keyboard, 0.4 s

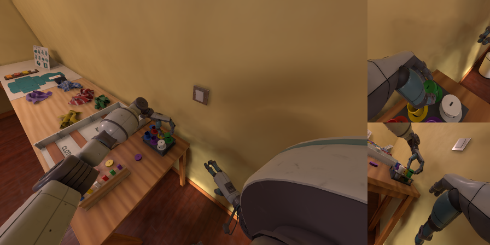R 151 670 261, -21 82 54, -30 -58 76, 119, tips 21 -14 152, 30 130 154, 6 130 154. L -112 631 539, 17 93 -33, -90 1 -43, 36, tips 20 -28 153, 33 -83 154, 9 -86 154. Camera 742, 0 70 71, 100 0 0

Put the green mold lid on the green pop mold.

L> d5 f4 s10 i13 j6 x14
